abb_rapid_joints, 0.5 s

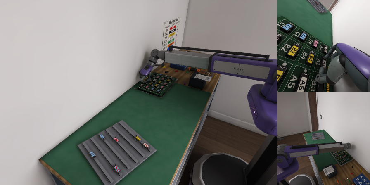R joints 20 82 295 39 -80 -93, 810 -152 18, 4 1 -100, 41 91 2, 12, tips 17 24 103, 17 71 104, 7 33 70, -8 29 64, -17 31 57. Torso joints 674. Base. Camera 462 892 654, 30 -78 -55, -93 -37 2
MoveAbsJ [19.9,82.2,294.6,38.8,-79.9,-92.9], vmax, fine, tool0;
g_MoveTo 12.2;
Set_thumb [17.0,24.5,103.4];
Set_index [17.2,70.6,104.3];
Set_middle [6.7,32.9,70.2];
Set_ring [-7.8,29.1,64.0];
Set_little [-17.2,30.5,56.9];
Set_torso [673.7];
Set_base [0.0,0.0,0.0];

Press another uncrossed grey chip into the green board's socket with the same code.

MoveAbsJ [19.5,83.4,291.0,38.3,-81.4,-92.5], vmax, fine, tool0;
g_MoveTo 13.0;
Set_thumb [17.0,23.5,103.3];
Set_index [17.2,71.4,104.6];
Set_middle [6.7,32.9,69.9];
Set_ring [-8.7,29.1,63.9];
Set_little [-17.2,30.5,57.9];
